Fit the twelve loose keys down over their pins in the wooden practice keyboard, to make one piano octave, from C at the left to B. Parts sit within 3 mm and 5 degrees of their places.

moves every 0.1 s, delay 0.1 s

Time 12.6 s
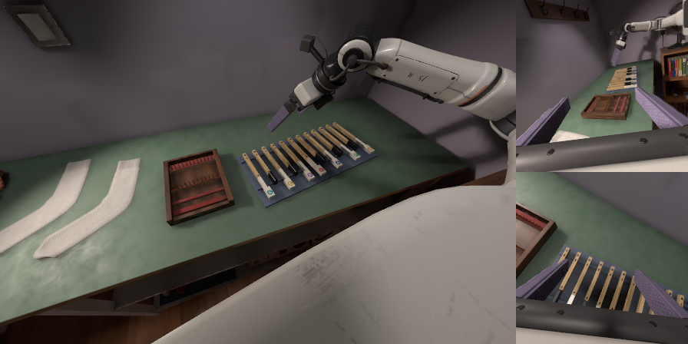C550 R522583374466584543576498565128e610537309 L386560271570512570569514429128e390582177 E473550

R532514509497513500500e508497491 Le499500500
R525511506498510499500e506499493
R517507504499507499500e504500496
R509504502499504500500e502500498
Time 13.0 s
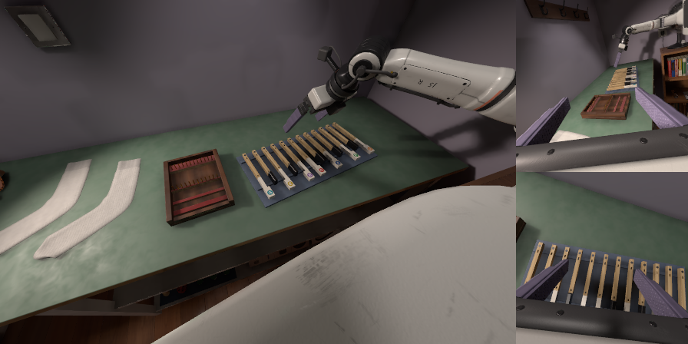C550 R537589379476586544587500549128e614536305 L386561271570512570569514429128e390582176 E473550

Re501500499
hold
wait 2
R499501500500500500460
R499507500500500500460
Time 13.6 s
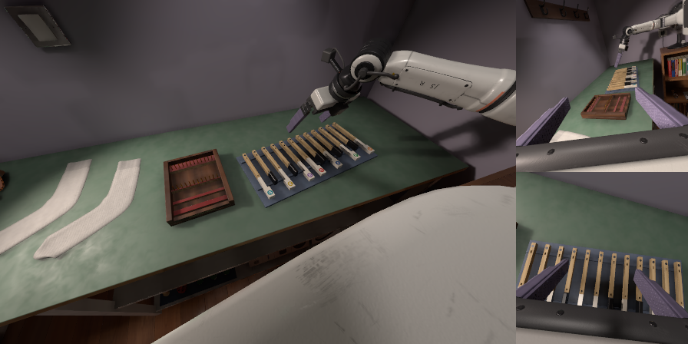C550 R539590379477587545589500545128e615536304 L386561271570512570569514429128e390582176 E473550

R500516500500499500460
R500528500
R500536500500500500460
R500530500500500500460
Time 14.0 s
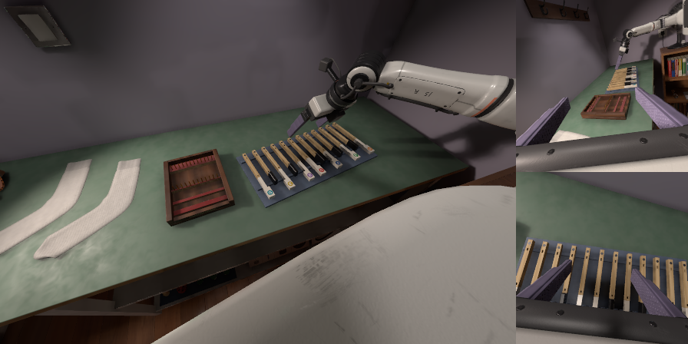C550 R539597379477587544589500546105e615537304 L386561271570512570569514429128e390582176 E473550

R500520499500500500460
R500509499501500500460
R500503500501500500474
hold
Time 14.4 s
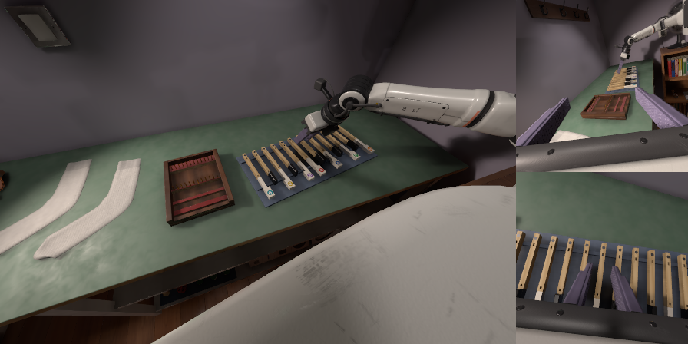C550 R539607379477586545589500546027e614539304 L386561271570512570569514429128e390582176 E473550

hold
R500506500
R499512500
R499517501
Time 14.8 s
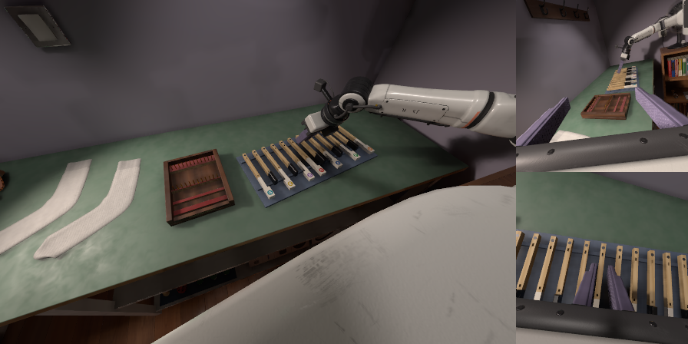C550 R539608379477586545589500546021e614539304 L386561271570512570569514429128e390582176 E473550

R500519501500499500500
R500516501
R500512500
R500507500
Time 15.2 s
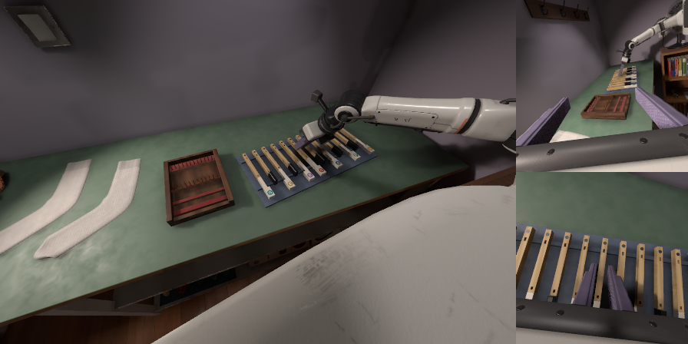C550 R539616380476586544588500547021e613541305 L386561271570512570569514429128e390582176 E473550

R500504500e498498503
hold
hold
hold
